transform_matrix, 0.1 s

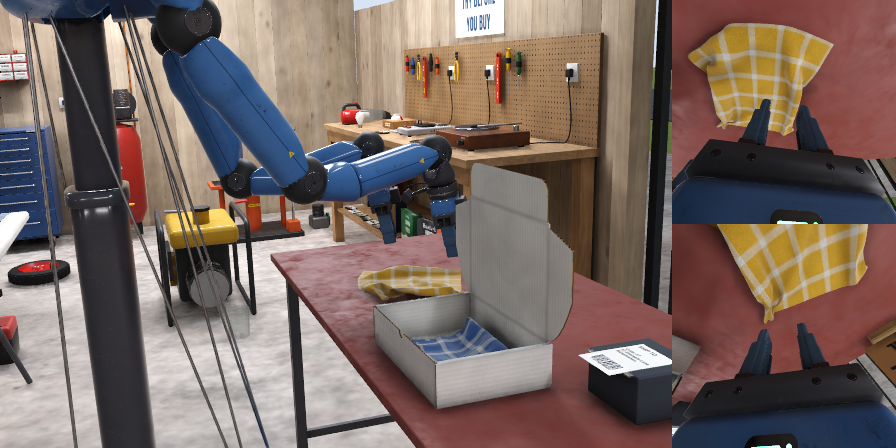R 632 -104 109, 19 -2 -98, 55 83 9, 38. L 536 62 110, 19 -4 -98, 38 93 3, 38. Base. Camera -19 -1519 527, 25 94 -22, 96 -27 -5
right matrix: -0.810 0.555 0.192 0.632 0.562 0.827 -0.020 -0.104 -0.170 0.091 -0.981 0.109; gripper: 0.038
left matrix: -0.906 0.378 0.190 0.536 0.378 0.925 -0.041 0.062 -0.191 0.035 -0.981 0.110; gripper: 0.038
base: 0.000 0.000 0.000

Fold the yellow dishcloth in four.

right matrix: -0.870 0.479 0.120 0.626 0.483 0.876 0.009 -0.076 -0.101 0.066 -0.993 0.125; gripper: 0.041
left matrix: -0.921 0.373 0.111 0.490 0.376 0.927 0.002 0.054 -0.102 0.043 -0.994 0.124; gripper: 0.041
